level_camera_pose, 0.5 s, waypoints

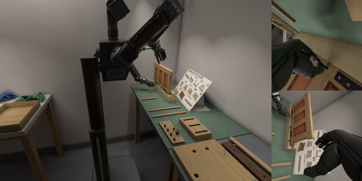R 182 215 1058, 30 95 -4, 40 -9 91, 63, tips 13 2 104, 18 77 105, 3 77 105, -11 77 102, -23 78 90. L 213 553 1476, 98 1 20, -18 -42 89, 2, tips 13 -28 104, 14 -49 105, 6 -38 52, -8 -35 47, -18 -35 43. Base. Camera 640, 0 39 92, 100 0 0
R545554514530595496540491591063t500500500i500500500m500500500r500500500l500500500 L553638619598501520482458589002t500500500i500500500m500500500r500500500l500500500 B500500500

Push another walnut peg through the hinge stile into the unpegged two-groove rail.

R546554514530595496540491591063 L554638620598501520482458589000t501490497i501511496r500501501
